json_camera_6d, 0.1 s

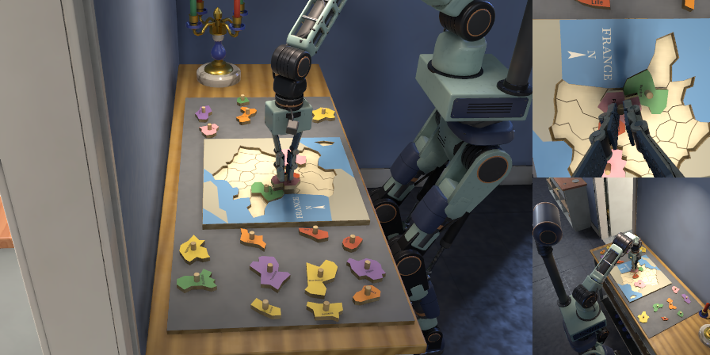R 46 -14 1428, -3 83 55, -94 16 -29, 10. Base. Camera 1650, 3 -83 -55
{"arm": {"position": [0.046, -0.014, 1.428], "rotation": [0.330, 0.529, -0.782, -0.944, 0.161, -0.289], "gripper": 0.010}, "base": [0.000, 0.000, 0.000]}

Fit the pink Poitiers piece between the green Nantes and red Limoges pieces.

{"arm": {"position": [0.046, -0.008, 1.433], "rotation": [0.327, 0.531, -0.782, -0.945, 0.162, -0.285], "gripper": 0.000}, "base": [0.000, 0.000, 0.000]}
